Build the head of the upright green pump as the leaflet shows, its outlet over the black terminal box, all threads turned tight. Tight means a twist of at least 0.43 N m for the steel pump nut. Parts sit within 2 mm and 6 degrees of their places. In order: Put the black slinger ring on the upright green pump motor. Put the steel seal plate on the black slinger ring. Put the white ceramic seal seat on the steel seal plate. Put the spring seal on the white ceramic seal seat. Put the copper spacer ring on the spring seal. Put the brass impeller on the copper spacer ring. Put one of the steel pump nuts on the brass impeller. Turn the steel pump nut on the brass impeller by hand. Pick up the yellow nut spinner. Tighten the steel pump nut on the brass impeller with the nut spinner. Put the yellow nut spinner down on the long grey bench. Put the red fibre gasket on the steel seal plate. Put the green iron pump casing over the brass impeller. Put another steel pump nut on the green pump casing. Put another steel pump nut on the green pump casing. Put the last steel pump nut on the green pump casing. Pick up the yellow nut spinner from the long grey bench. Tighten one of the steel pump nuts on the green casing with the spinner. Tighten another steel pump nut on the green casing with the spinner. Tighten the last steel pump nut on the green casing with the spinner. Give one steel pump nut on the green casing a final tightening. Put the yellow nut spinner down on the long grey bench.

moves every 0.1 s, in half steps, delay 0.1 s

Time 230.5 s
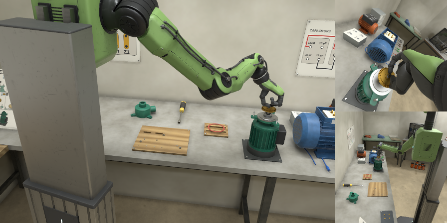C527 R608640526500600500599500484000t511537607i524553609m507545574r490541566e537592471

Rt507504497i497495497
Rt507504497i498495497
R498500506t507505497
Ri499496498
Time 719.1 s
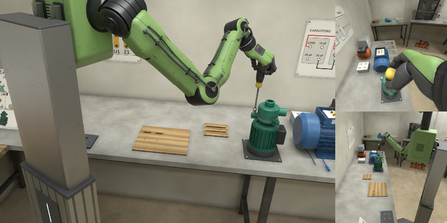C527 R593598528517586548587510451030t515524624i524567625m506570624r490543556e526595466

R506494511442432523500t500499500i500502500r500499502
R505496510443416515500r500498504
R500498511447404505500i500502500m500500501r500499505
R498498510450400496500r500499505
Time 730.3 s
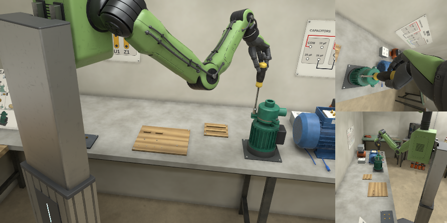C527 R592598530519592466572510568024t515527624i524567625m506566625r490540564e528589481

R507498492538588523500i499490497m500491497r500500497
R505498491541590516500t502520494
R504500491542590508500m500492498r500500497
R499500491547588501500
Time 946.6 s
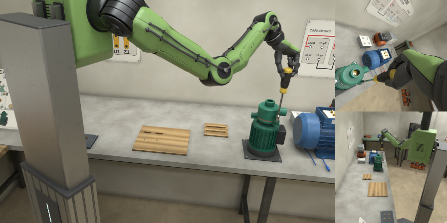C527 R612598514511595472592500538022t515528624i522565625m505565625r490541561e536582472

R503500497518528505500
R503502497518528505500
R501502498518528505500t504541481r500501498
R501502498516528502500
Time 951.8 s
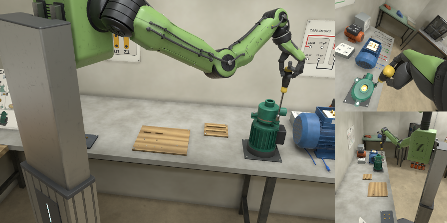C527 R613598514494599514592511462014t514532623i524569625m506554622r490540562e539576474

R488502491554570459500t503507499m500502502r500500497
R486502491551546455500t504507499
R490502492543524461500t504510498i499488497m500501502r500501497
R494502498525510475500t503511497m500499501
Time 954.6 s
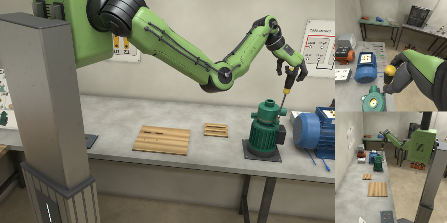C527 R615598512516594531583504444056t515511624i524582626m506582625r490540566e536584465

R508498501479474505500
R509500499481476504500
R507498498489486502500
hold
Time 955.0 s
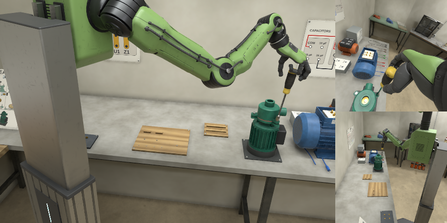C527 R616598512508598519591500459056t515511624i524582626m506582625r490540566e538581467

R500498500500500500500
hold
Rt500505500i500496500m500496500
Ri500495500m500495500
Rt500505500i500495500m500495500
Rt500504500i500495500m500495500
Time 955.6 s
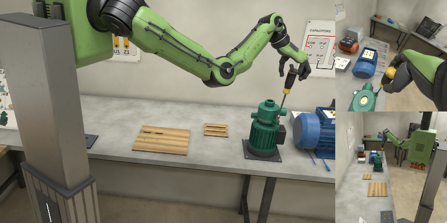C527 R616598512508598519592500460050t515515624i524579626m506579625r490540566e538581468

Rt500504500i500495500m500495500
Rt500504500i500494500m500495500
Rt500504500i500494500m500495500
Rt500504500i500494500m500495500
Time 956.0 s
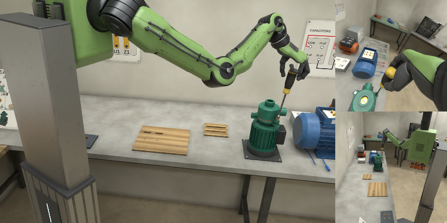C527 R616598512508598519592500460039t515519624i524573626m506573625r490540566e538581468

Rt500504500i500494500m500495500
Rt500504500i500494500m500495500
Rt499500500i500499500m500495500
Rm500495500
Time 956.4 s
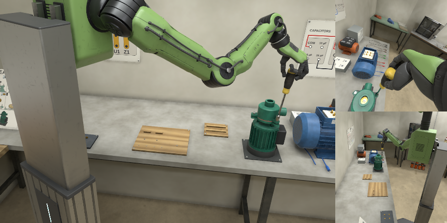C527 R616598512508598519592500460029t515523625i524567626m506567626r490540566e538581468

Rm500495500
Rm500495500
Rt500503500i500498500m500499500
Rt501510498i499495499m500497498r500500499
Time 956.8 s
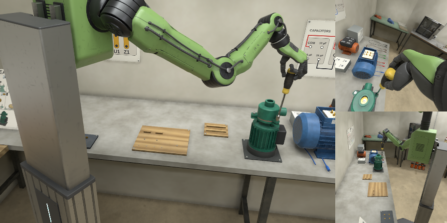C527 R616598512508598519592500460027t515522625i524566626m506561626r490540566e538581468

Rt501516497i499492498m500495497r500500497
Rt502520495i499491497m500492496
Rt501513497i499493498m500494498r500500497
Rr500500497
hold
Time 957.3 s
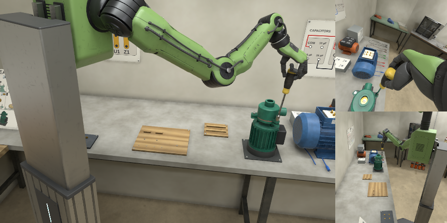C527 R616598512508598519592500460024t515524624i524565626m507561625r490540563e538581468

Rr500500497
hold
Rr500501497
R495500502
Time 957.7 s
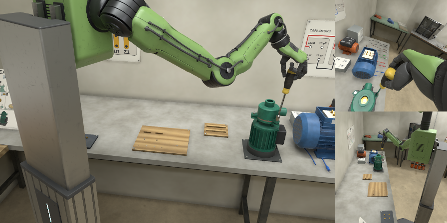C527 R616598512508598519592500460025t515524624i524565626m507561625r490540559e538581468

R490498505500498500500
R486498508r500501498
R486498508500498500500
R486498508500498500500
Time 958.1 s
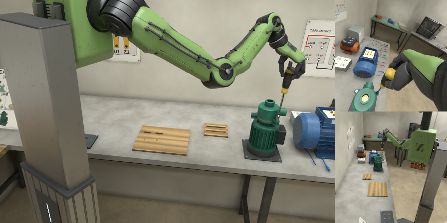C527 R614598513508598519592500461025t514524624i524565625m507561625r490542557e537582467

R487498506500498500500
R492498505
hold
hold
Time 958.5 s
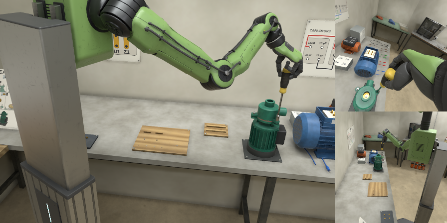C527 R613598513508598519592500462025t514523624i524565625m507561625r490542556e536583467

hold
hold
Rt502514497m499494497r500501500
R497498503
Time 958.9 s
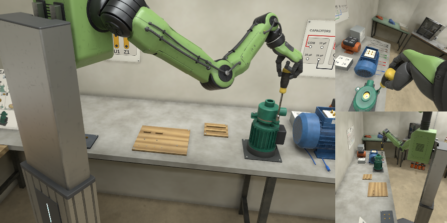C527 R613598513508598519592500462025t514523624i524565625m507561625r490542556e536583467

hold
Rt503515497
R499498504
Rt502513497i500495499m500495498
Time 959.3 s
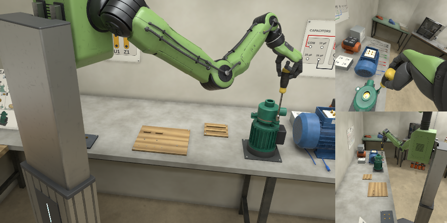C527 R612598514508598519592500462025t514523625i524565625m506561625r490543556e536583467

hold
R499500502497498501500t501506499i500497499m500498499
R499500502497494503500t500499500i499500500m499500500
R500498504490488505500t500498500i499502500m500502500
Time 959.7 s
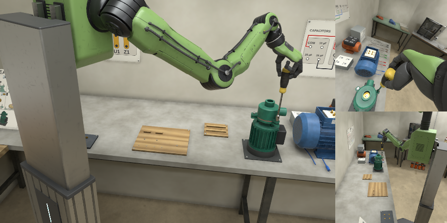C527 R612598514508598518593500463025t514523625i524565625m506561625r490543556e536583467

R502500505485478507500t500498500i499503500m500503500
R502500507474460507500t500497500i500504500m500504500
R501500509461442507500t500497500i500504500m500504500
R501500509456430503500t500499500m500506500r500499502
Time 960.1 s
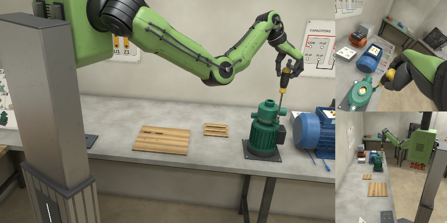C527 R613598514501600504599500484032t514520625i523569625m506565625r490543556e537581470

R499502508454426497500t501502500m500505500r500499505
R495502507458432492500t501503500m500504500r500499505
R493502506465442491500r500499506
R496500505478462491500r500499505
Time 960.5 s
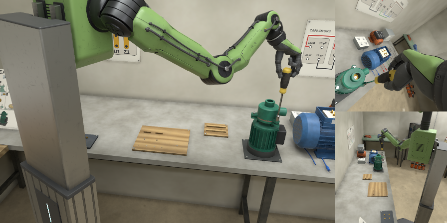C527 R612598514509596475594500533035t515521625i523571625m506571625r490542561e537581472

R499500504489482496500t500501500r500499504
hold
hold
hold
hold
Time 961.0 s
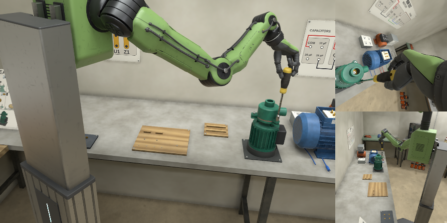C527 R612598515515594469589500545034t515522625i523571625m506571625r490540566e536582472

hold
R501502498
hold
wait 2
Rt500505500i500497500m501498501
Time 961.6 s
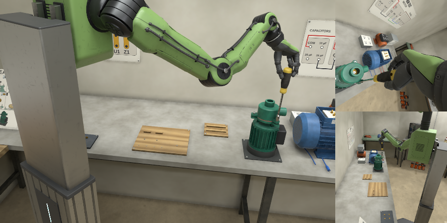C527 R613598515515594469590500544034t515522625i523571625m506571625r490540566e536582472

Rt500506500i500495500m501496501
Rt500506500i500495500m500495500
Rt500507498i500497499m500497498
Rt502523493i499491497m499491496r500500498
Rt504537485i498483495m499484493r500500497
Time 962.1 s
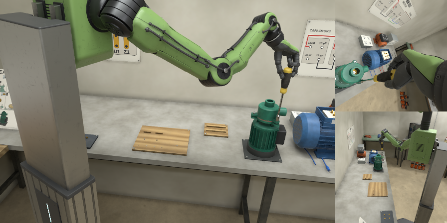C527 R613598514515594469590500544029t515524625i524568626m506569626r490540566e536582472

Rt505541481i498480493m499480491
R498498499504506501500i497479493m499479491r500500497
R500498500507512503500r500500497
R501498498513520505500t504539482m500479491
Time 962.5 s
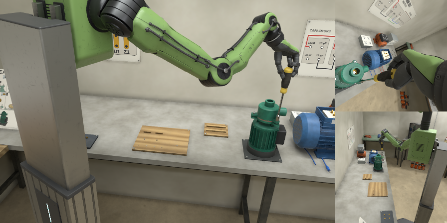C527 R612598515514594470590500543025t516528624i524568625m505569625r490541562e536582472

R501500496515526506500i498478492r500500497
R501500496518528505500
R501500498518528505500
R501500498516528504500r500501498
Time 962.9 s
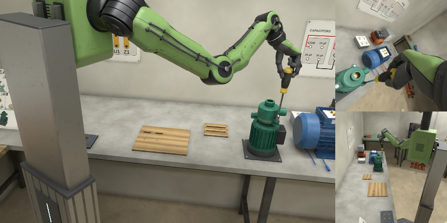C527 R613598514506597478596500527025t515528624i525567625m506568625r490541559e537581472

R503500499516528502500
R503500499516528502500
R501500498516528502500t508537483i496481493m500481492r500501499
R501500498515524499500t508530489i496485495m500485495
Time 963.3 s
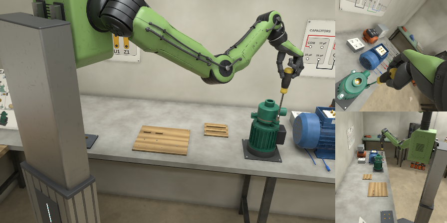C527 R613598514501599489600500507024t512528624i525566625m506568624r490542557e537580472

R500500500511518498500t509528489m500486495r500501499
R499500502506510500500
hold
hold
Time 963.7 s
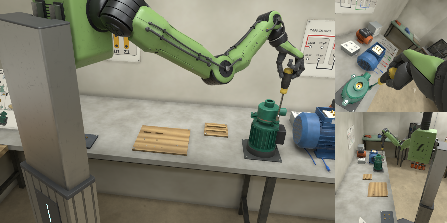C527 R613598513500600497600500494025t514528624i525567625m506568624r490543556e537580471

Rm500487496
hold
R500500504
R502500507503500499500
hold
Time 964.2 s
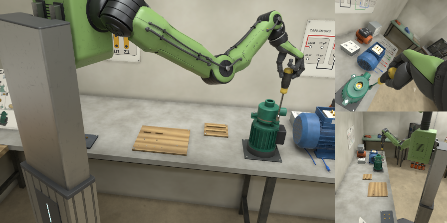C527 R613598513499600497600500494025t514528624i525568625m506568624r490543556e538580471

hold
hold
R499500502506508500500
R499500502511516498500
R499500502513520499500
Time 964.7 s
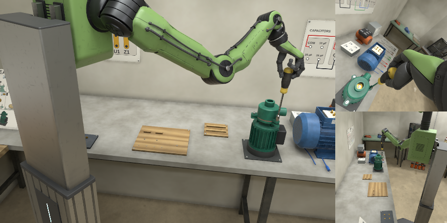C527 R613598514500600500600500490025t515528624i525568625m506568624r490543556e537580471

R499500502511518498500
R501500503509512499500t507529489i496483494
hold
hold
